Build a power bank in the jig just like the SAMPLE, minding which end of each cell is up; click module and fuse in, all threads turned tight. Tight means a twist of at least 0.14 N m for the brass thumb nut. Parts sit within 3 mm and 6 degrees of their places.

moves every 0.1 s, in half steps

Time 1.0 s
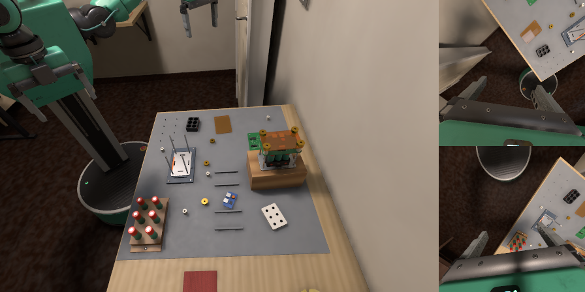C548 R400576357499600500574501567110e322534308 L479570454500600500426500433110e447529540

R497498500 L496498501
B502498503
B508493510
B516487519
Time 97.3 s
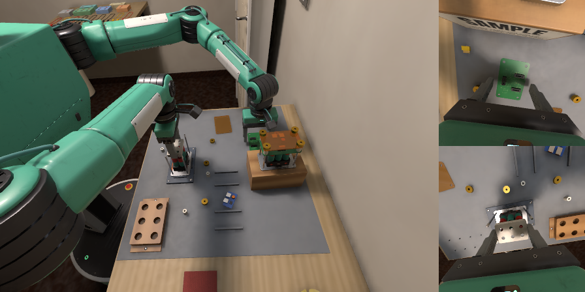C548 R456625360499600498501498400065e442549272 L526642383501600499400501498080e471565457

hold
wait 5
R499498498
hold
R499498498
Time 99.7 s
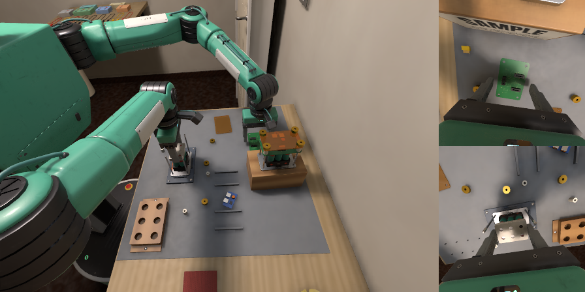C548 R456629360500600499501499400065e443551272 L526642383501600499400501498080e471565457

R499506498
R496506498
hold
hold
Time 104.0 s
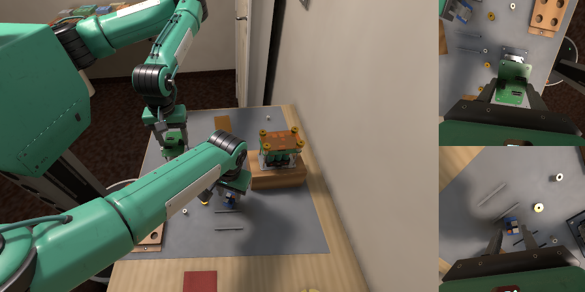C548 R497641325500600501409499542042e439556259 L456617360500600500400500499065e472549451

hold
hold
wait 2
L500500500
hold
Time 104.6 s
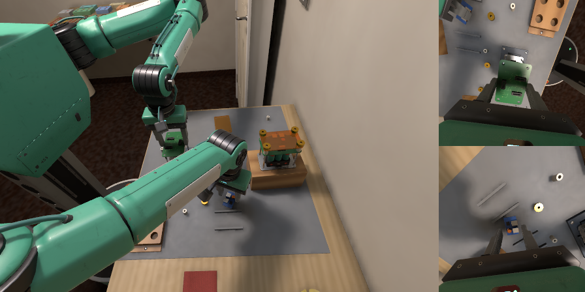C548 R497640325500600501409499542042e439556259 L456617360500600500400500499065e472549451

L498498501
hold
hold
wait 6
L497502500
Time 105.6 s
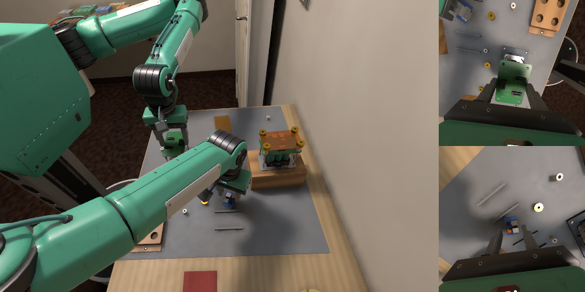C548 R497640325500600501409499542042e439556259 L457617360500600500400500499065e472549451

L497508500
L497510500
L497510500
L497508500
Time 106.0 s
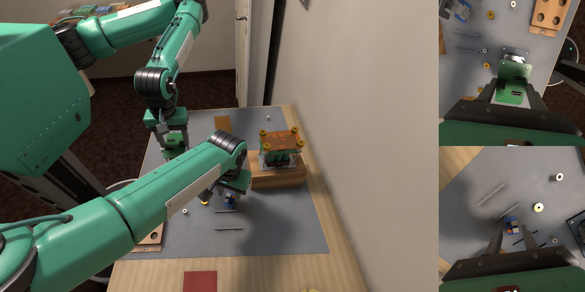C548 R497641325500600501409499542042e439556259 L457619360500600500400500499065e472550451

L497508500
L499510498
L499510498
L497508500
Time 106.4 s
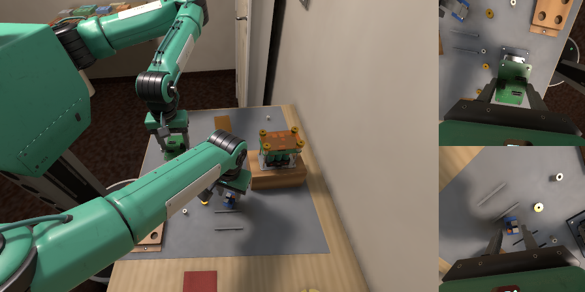C548 R497641325500600501409499542042e439556259 L457622360500600500400500499065e473552451

L497508500
L497508500
L497508500
L498508501
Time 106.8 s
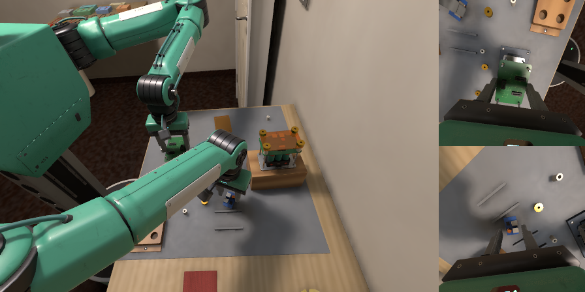C548 R497640325500600501409499542042e439556259 L456624360500600500400500499065e473553451

L498510501
L499510498
L499508498
R497498500 L497508500
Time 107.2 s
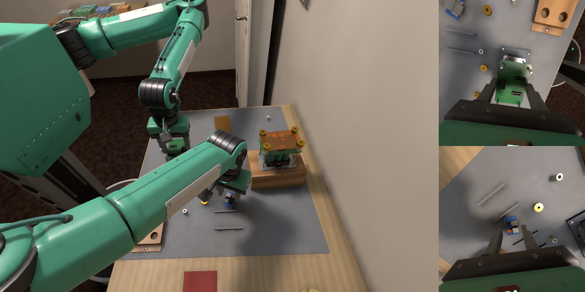C548 R497640325500600501409499542042e439556259 L457626360500600500400500499065e473554450

L497508500
L497508500
L499498498
hold
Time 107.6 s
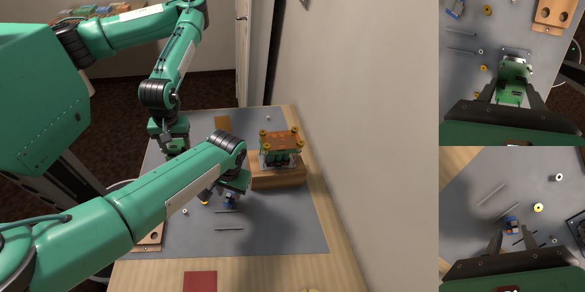C548 R497641326500600501409499542042e439556259 L457626360500600500400500499065e473555450

hold
hold
hold
hold
R497500500 L497498500500500500510
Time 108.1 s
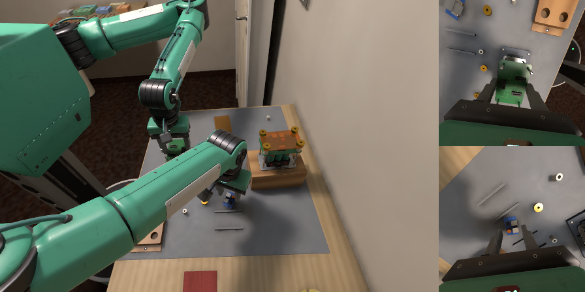C548 R497640326500600501409499542042e439556259 L457626360500600500400500499065e473555450

R497514500498500501500 L497500500499500498509
R497528500
R499528498 L498498501
R499518498 L497494500
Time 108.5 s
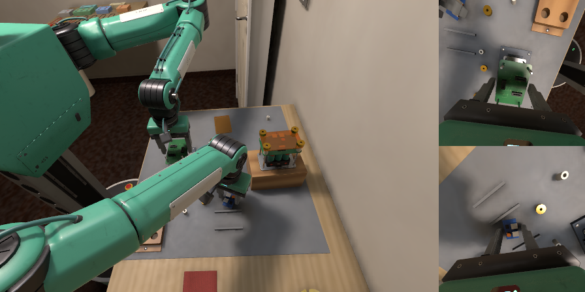C548 R497645326499600500409499542042e439559260 L457626360501600499400501499074e473555451

R497508500 L497478500
R497502500500500500460 L497462500
R497498500500500500460 L497458500
R497498500500500500468 L497466500
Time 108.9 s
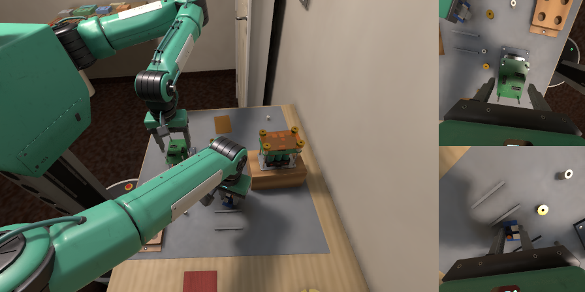C548 R497647326499600500409499542030e439560260 L456620360501600499400501499074e473552451

L499480498
R499498498 L499492498
hold
hold
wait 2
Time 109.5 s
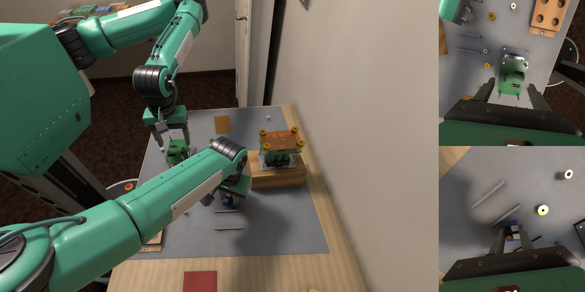C548 R497647325499600500409499542029e439560260 L457618360501600499400501499074e472550452

R505482496
R515468490
R545472476
R569486464
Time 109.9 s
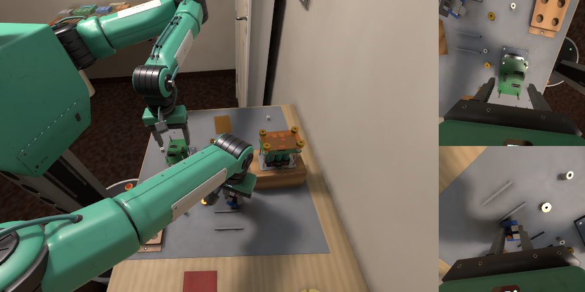C548 R502642323499600500409499542029e440558261 L456618360501600499400501499074e472550452

R568506466
R551522474499500498500
R526522487
R506516498
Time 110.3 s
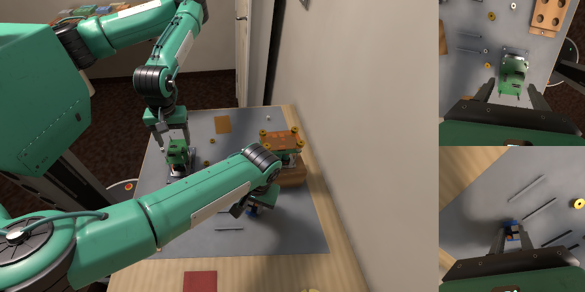C548 R514645318498600500409499542029e442563266 L457618360501600499400501499074e472550451

R499508498499500498500
hold
hold
hold
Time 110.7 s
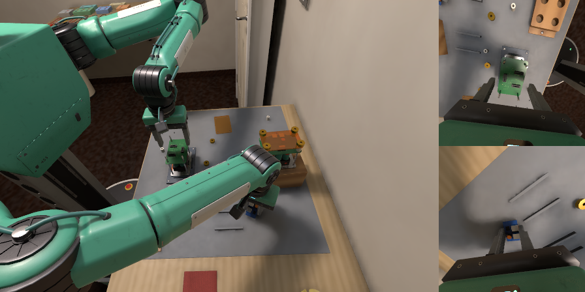C548 R514647317499600499409499542029e442564266 L456618360501600499400501499074e472550452

R497498500500500500510 L514490501500500500460
R497498500500500500509 L532480505501500502460
L562480509501498502462
R497496500 L587486512500496500500e494500518
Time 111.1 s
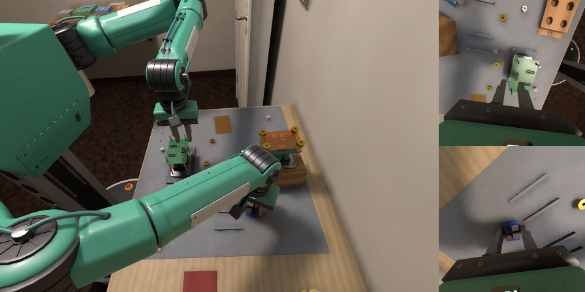C548 R514647317499600499409499542038e442564266 L467614362500600499400500498026e471550454

R500484500500496500500 L595492513500496500500e496502514
R499472498500486500500 L597498511500496500500e498502507
R497474500500458500500 L598502513500494497500
R497482500500432500525 L598504513500494497500
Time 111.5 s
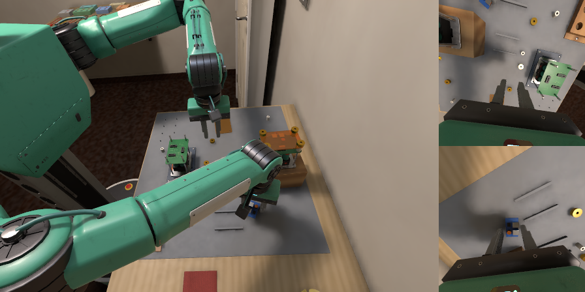C548 R514642318499600499402499520039e442562266 L489614364500600499400500494026e471550456

R497486500502422499500 L598506513
R497488500502420499500 L598510513500496500500
R497488500500420500500 L597512511e511512473
R497486500498420501500 L596514510500496497500e512508467
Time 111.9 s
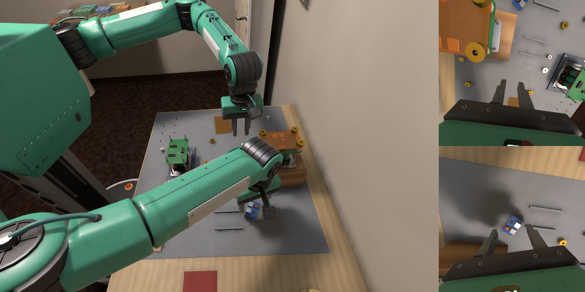C548 R514640318499600499408499460063e441562264 L511617367499600499400498491026e472553453

R499486498500420500500 L596518510500496497500
R500486500501422502500 L594520511500496497500
R500490500501424502500 L594524511500496497500
R498496501500432500500 L593528512502496499500
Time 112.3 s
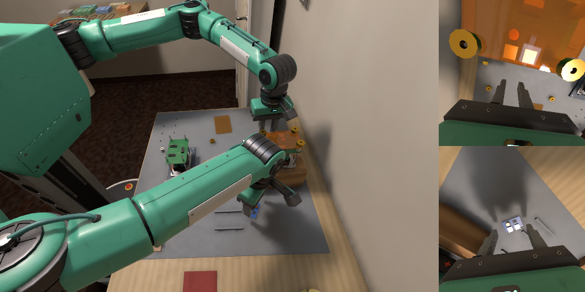C548 R515638318499600500446499416063e441562265 L533622370499600499401499488026e475557445

R499506498500458500500 L590536509502496499500e514524432
R499514498500482500500 L583544507500496497500
R496512498 L568554507500496497500
L546564506500496497500
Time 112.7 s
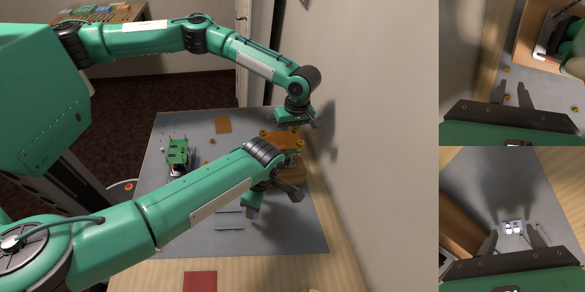C548 R515640318499600499458499409063e441564265 L550633372498600499401498485026e477564432

R497498500 L524552501
L506534498
L497514497
hold
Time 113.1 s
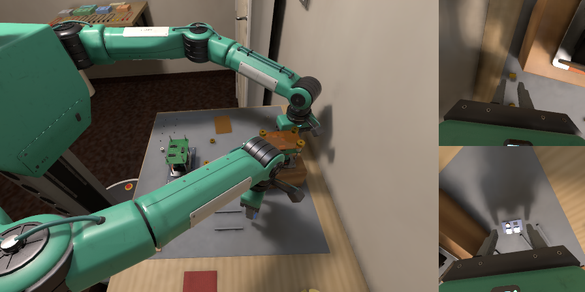C548 R515640318499600499458499409063e441564265 L552640372499600499401499485026e478569428

L497498500
hold
R497500500
R494516499
R494530499499498498500
R494530499
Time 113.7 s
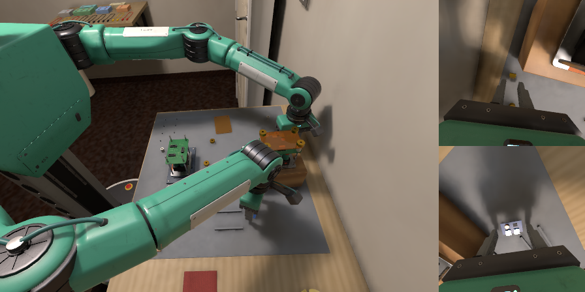C548 R514644318499600499458499409063e441566265 L552640372499600499401499484026e478569428

R497520500
R497510500
hold
hold
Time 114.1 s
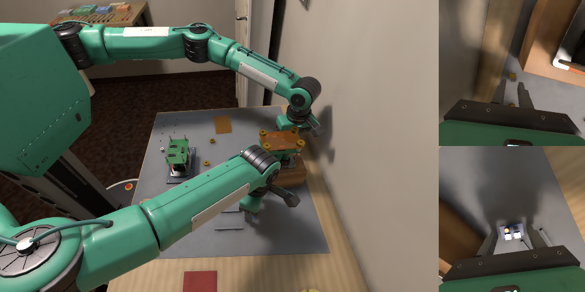C548 R514647318499600499458499409063e441567265 L552640372499600499401499485026e478569428

R497498500502500499460
R499498498502500499460
R499498498500500500460
R497498500500500500490
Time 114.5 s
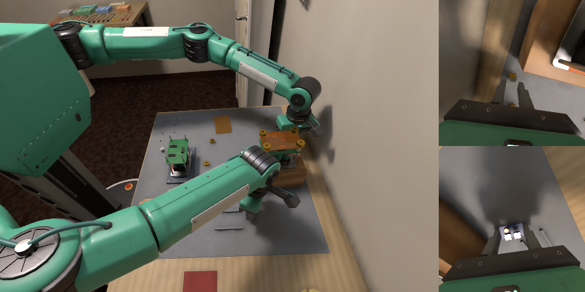C548 R514647318500600499458499409049e441567265 L552640372499600499401499484026e478569428

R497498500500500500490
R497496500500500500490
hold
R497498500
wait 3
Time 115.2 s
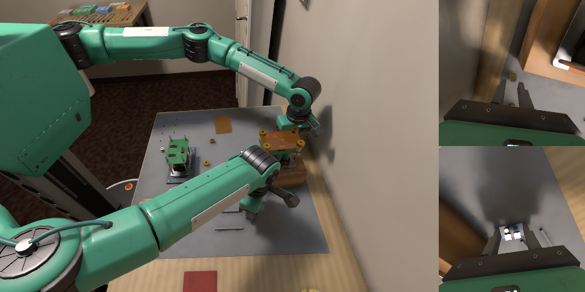C548 R514647318499600499458499409049e441567265 L552640372499600499401499484026e478569428

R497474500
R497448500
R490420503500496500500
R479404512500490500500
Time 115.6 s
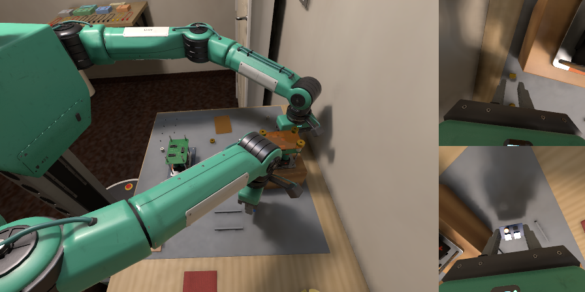C548 R513634318500600499461499408049e441562263 L552640372499600499401499484026e478569428

R457408527500486500500
R439422542501486502500e491450489
R425438551501484502500
R416450555500484500500
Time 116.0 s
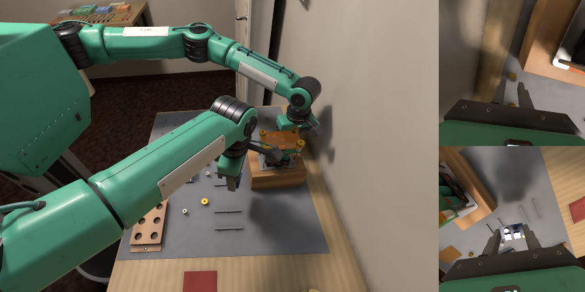C548 R499619328500600500472500404049e438550260 L552640372499600499401499484026e478569428

R413462558500484500500
R411468559501484502500
R411474562501484502500
R410478563501484502500
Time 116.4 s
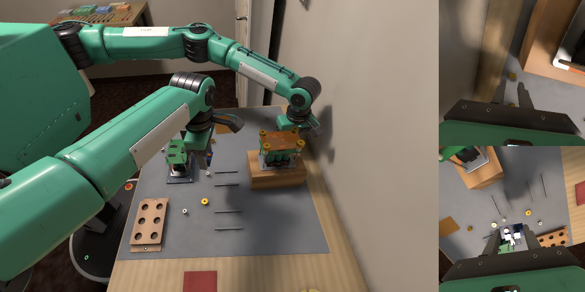C548 R480612341500600500483500401049e437544259 L552640372499600499401499484026e478569427

R408484564501484502500
R408488564500484500500
R407496563500484500500e511488535
R410508560501484502500e512492537
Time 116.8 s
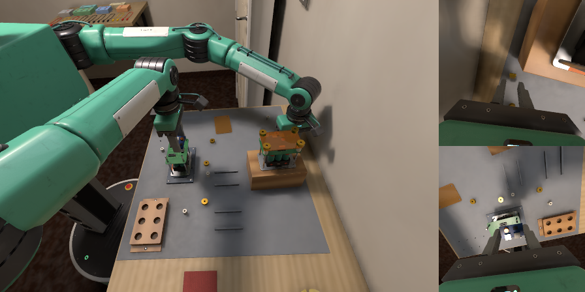C548 R460611355500600499496499400049e438540265 L552640372499600499401499484026e478569427

R433536544501486502500e515516531
R459558528501490502500
R480556511
R494540502
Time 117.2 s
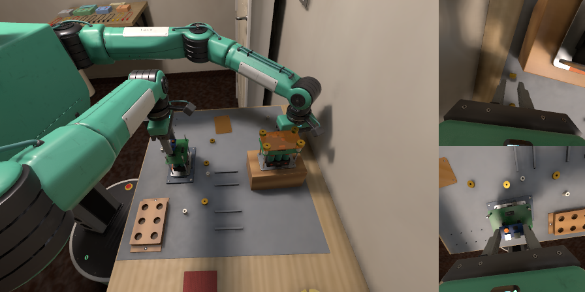C548 R453622360499600500502500400049e441545271 L552640372499600499401499484026e478569427

R496520498
hold
hold
hold
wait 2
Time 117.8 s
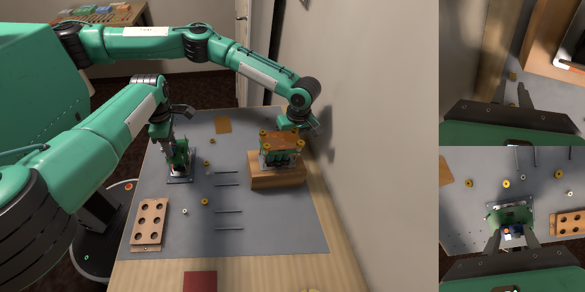C548 R452623360499600500501500400049e442546271 L552640372499600499401499484026e478569427

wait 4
R497502500497500500500
R497506500
R497508500497500500500
R497510500
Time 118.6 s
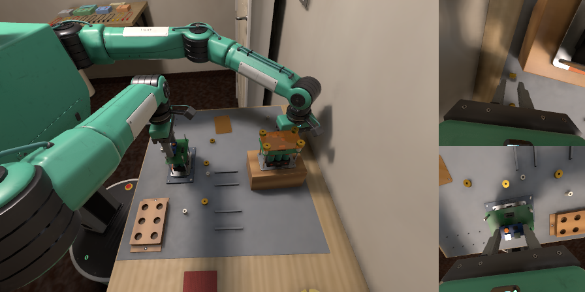C548 R452625360499600498501498400049e442547272 L552640372499600499401499484026e478569427

R497508500
R497506497
R497504497
R497504500
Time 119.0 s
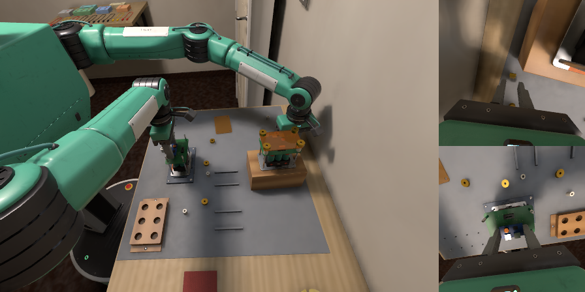C548 R452626360499600498501498400049e442548272 L552640372499600499401499484026e478569427

R497506500
R497508500
R497510500
R499512498
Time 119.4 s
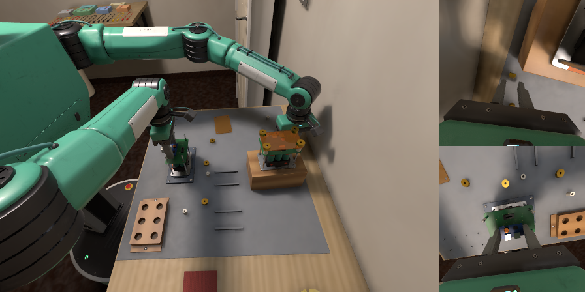C548 R452627360500600498501498400049e443548273 L552640372499600499401499484026e478569427

R499514498
R499516498
hold
hold
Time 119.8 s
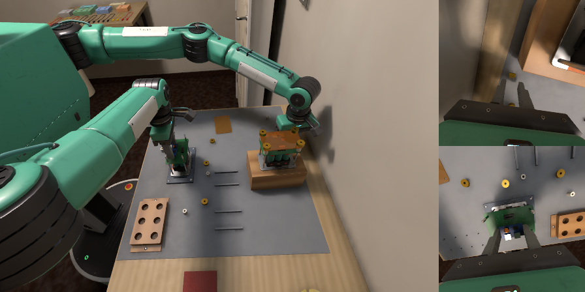C548 R452627360500600498501498400049e443548273 L552640372500600499401499484026e478569427

R499500498500500500500
hold
hold
R497500500
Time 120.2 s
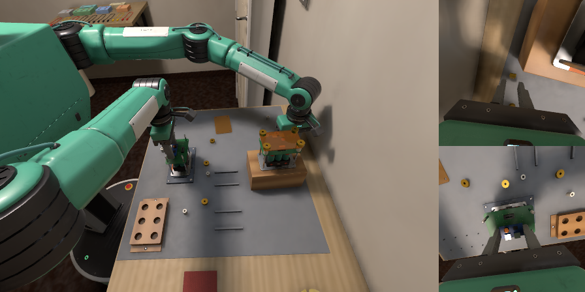C548 R452627360500600497501497400049e443548273 L552640372499600499401499485026e478570427

hold
hold
R496500498501500502510 L497506500500504500500
R496500498501500502509 L498514501500508500500
